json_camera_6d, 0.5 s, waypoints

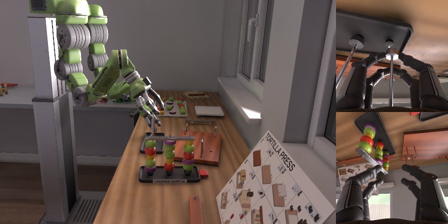R -49 -2 1169, 57 82 7, 28 -28 92, 44, tips 18 -30 147, 18 30 147, -18 30 146, -18 -30 147. L -60 75 1524, 51 80 32, -12 -30 95, 24, tips 18 20 146, 18 -20 146, -18 -6 141, -18 6 142. Base. Camera 585, 2 -96 -29
{"right": {"position": [-0.049, -0.002, 1.169], "rotation": [-0.771, 0.505, 0.387, 0.281, -0.275, 0.919], "gripper": 0.044, "thumb": [0.018, -0.030, 0.147], "index": [0.018, 0.030, 0.147], "middle": [-0.018, 0.030, 0.146], "ring": [-0.018, -0.030, 0.147]}, "left": {"position": [-0.060, 0.075, 1.524], "rotation": [-0.853, 0.519, 0.052, -0.124, -0.298, 0.946], "gripper": 0.024, "thumb": [0.018, 0.020, 0.146], "index": [0.018, -0.020, 0.146], "middle": [-0.018, -0.006, 0.141], "ring": [-0.018, 0.006, 0.142]}, "base": [0.000, 0.000, 0.000]}

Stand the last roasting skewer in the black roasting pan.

{"right": {"position": [-0.050, -0.004, 1.170], "rotation": [-0.771, 0.507, 0.386, 0.280, -0.275, 0.920], "gripper": 0.044, "thumb": [0.018, -0.030, 0.147], "index": [0.018, 0.030, 0.147], "middle": [-0.018, 0.030, 0.146], "ring": [-0.018, -0.030, 0.147]}, "left": {"position": [-0.057, 0.078, 1.518], "rotation": [-0.853, 0.521, 0.041, -0.134, -0.294, 0.946], "gripper": 0.010, "thumb": [0.018, 0.006, 0.141], "index": [0.018, 0.000, 0.139], "middle": [-0.018, -0.001, 0.139], "ring": [-0.018, 0.001, 0.139]}, "base": [0.000, 0.000, 0.000]}
